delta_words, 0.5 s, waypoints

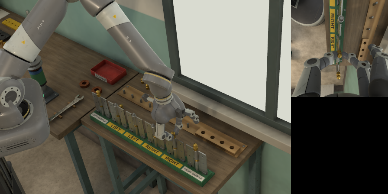R -72 1211 1186, 7 100 6, 68 -9 73, 8, tips 0 -16 174, 30 95 176, 0 14 177, -30 94 176. Camera 1365, -9 65 75, 99 14 0

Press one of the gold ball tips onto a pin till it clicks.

R up 4 away 1 tipleft 1 open 3t500498500i500500500m500502500r500500500
